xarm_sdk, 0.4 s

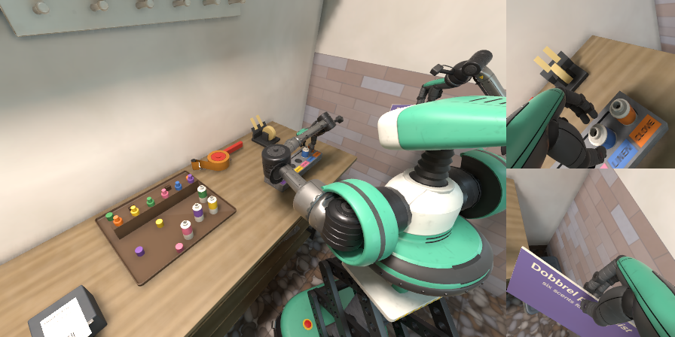R 395 -394 342, 0 0 -100, 94 -33 0, 0, tips 15 39 124, 23 53 126, 5 52 125, -10 43 56, -22 42 51. L 610 -37 95, 2 -4 -100, -99 -17 -1, 42, tips 15 -16 124, 24 -74 126, 6 -73 125, -10 -43 58, -21 -40 52. Base. Camera -177 538 717, 72 -27 -63, -34 -94 2
right.set_servo_cartesian([395.4, -394.4, 342.2, 179.9, 0.1, 70.4])
right.set_gripper_position(0)
right.move_thumb(15.4, 39.1, 124.0)
right.move_index(23.3, 52.5, 125.8)
right.move_middle(5.1, 52.0, 125.1)
right.move_ring(-10.1, 43.1, 55.9)
right.move_little(-21.8, 41.6, 50.8)
left.set_servo_cartesian([610.4, -37.2, 94.9, -179.2, -2.5, -80.3])
left.set_gripper_position(372)
left.move_thumb(14.8, -16.4, 124.2)
left.move_index(24.4, -73.5, 125.9)
left.move_middle(6.3, -73.2, 125.1)
left.move_ring(-10.4, -42.8, 57.6)
left.move_little(-21.5, -40.2, 52.2)
base.move(0.0, 0.0, 0.0)

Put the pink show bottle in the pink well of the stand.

right.set_servo_cartesian([394.9, -394.2, 342.6, 179.9, 0.1, 70.4])
right.move_thumb(17.8, 57.3, 116.9)
right.move_index(21.0, 42.2, 121.7)
right.move_middle(5.4, 43.6, 121.2)
right.move_ring(-10.4, 42.5, 56.2)
right.move_little(-21.5, 41.6, 50.8)
left.set_servo_cartesian([583.0, 29.7, 141.8, -179.1, -2.5, -76.0])
left.set_gripper_position(447)
left.move_thumb(14.8, -14.1, 124.1)
left.move_index(23.9, -79.5, 125.3)
left.move_middle(6.3, -79.4, 125.0)
left.move_ring(-10.4, -40.9, 63.6)
left.move_little(-21.5, -38.7, 58.2)
base.move(0.0, -0.2, 0.0)
